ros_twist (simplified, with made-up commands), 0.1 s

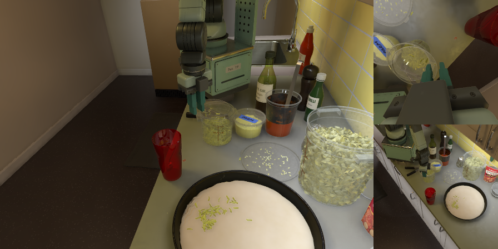R 256 268 1057, -1 0 -100, 100 6 -1, 20. Camera 590 837 1443, -38 -74 -56, -86 50 -8

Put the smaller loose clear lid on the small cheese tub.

twist: {linear: {x: -0.005, y: -0.021, z: 0.013}, angular: {x: 0.23, y: 0.57, z: -0.20}}
gripper: {position: 0.026}
